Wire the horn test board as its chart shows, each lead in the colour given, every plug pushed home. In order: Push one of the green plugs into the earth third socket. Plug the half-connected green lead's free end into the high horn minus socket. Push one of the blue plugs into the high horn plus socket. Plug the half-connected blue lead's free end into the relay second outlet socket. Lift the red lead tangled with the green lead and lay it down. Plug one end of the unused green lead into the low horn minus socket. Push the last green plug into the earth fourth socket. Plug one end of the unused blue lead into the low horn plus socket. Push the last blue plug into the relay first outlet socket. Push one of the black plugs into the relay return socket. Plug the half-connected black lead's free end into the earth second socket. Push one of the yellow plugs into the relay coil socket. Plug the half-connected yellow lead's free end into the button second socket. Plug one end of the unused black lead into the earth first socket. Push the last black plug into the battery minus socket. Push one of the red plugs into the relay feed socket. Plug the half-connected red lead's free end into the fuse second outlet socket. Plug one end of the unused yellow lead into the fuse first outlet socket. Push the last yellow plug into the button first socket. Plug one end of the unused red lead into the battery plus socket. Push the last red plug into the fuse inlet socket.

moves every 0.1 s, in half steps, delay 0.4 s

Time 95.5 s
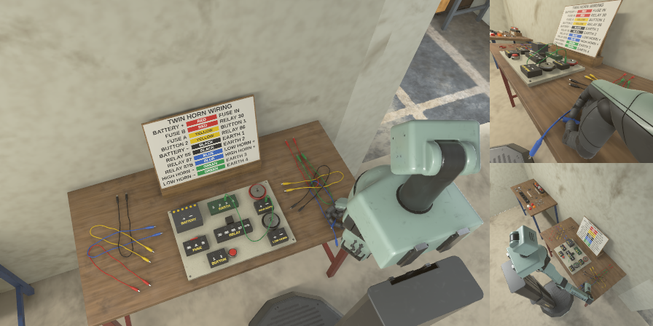C556 R610891433465588469425493565000t522541629i525565631m508553579r486550571e605808376

R500492500
hold
hold
hold
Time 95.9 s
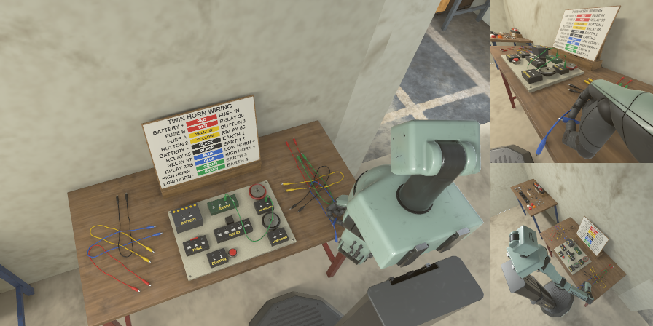C556 R610886433465588469425493565000t522541629i525565631m508553580r486550571e603809374

R503500505504502495500t500504499
R508500512511502490500t500505498i500495497m500500499r500501499
R515500517520502483500m500500498r500501498
R521500523527502477500i501495497m500500497r500501497
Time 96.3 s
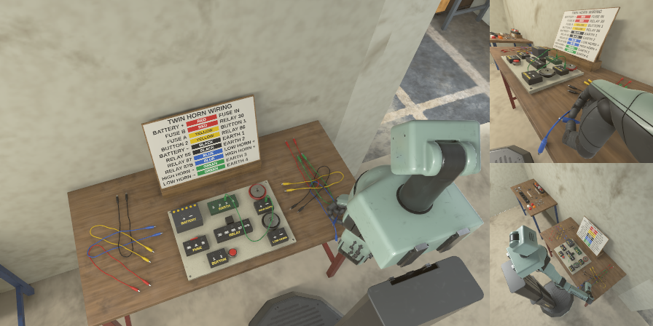C556 R610885433464588469425493565000t522541629i525565631m508553580r486550571e603809374

R522498529523502479500
R519496533517502485500m500500498
R514488540504500495500
R510482545491500509500
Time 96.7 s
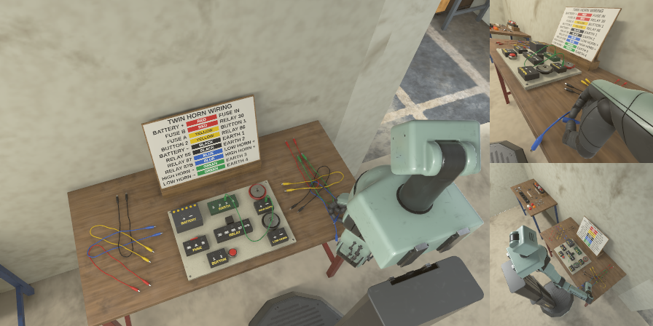C556 R613885437473594479425493566000t522541629i525565631m508553579r486551570e600811370

R507476548483498515500
R506476546481498516500
R504480534484498513500t500506498i501494497r500501499
R502486521489500510500t500505498
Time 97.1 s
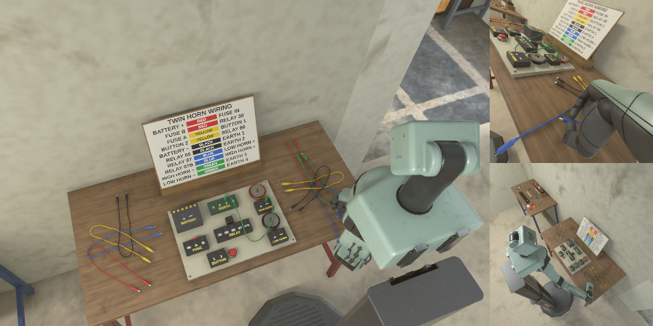C556 R616883445480597487425493565000t522541629i525565631m509553576r486551568e603809374

hold
hold
hold
hold
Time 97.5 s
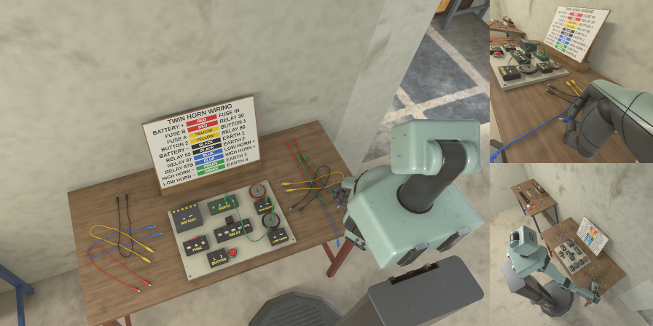C556 R617879453470592474425493565000t522542629i525565631m509553576r486552568e611803387

hold
R498494505495502503500
R496486509490506507500
R492474515484512513500
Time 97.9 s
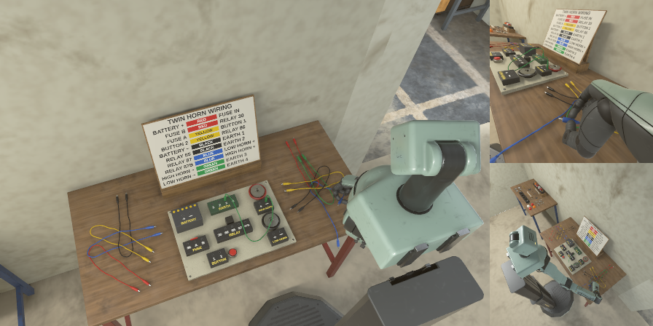C556 R617878454468591474425493566000t522541629i525565631m509553576r486552567e612803388

R489466522479518520500
R487456527474524527500
R486452530469528532500t500506498
R486448530471530535500t500507497i501493496
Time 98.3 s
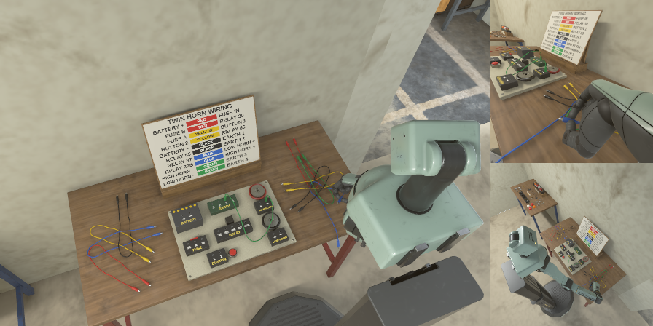C556 R616875455462587469429494570000t522541629i525565631m509553576r486552567e613801390

R484446531472528537500t500506498i501494497m500501499
R483444529476526540500t501506497i502493496
R484442526477526543500i501494497
R483442524481526546500i501493496
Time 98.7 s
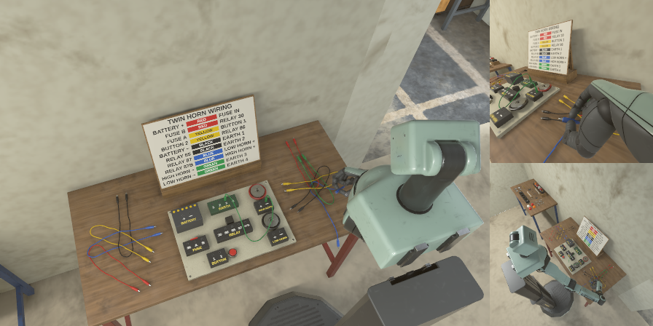C556 R612864461437568462445496584000t522542629i525565631m509553576r486552567e619796397

R483440524484524547500t500507496i501492495
R484438522486522548500t501508496i502491495
R484436522488522547500t501509496i502490494
R486432516491518543500t501510495
